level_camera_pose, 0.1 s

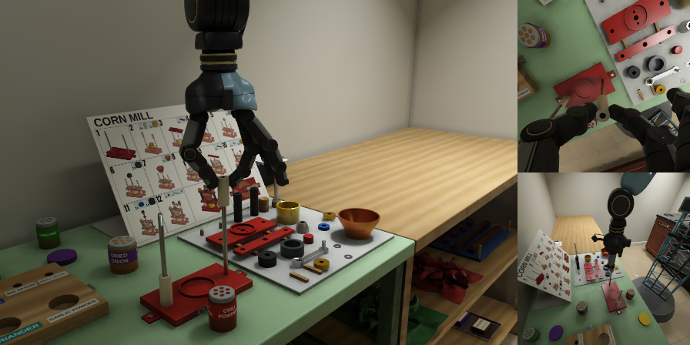R -63 230 770, 1 100 -2, 96 -1 28, 13, tips 0 -21 175, 30 96 176, 0 15 177, -30 95 176. Camera 431, 0 28 96, 100 1 0
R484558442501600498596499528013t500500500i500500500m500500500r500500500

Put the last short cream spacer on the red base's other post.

R484568442501600498596500528000t500513495i500501499m500481492
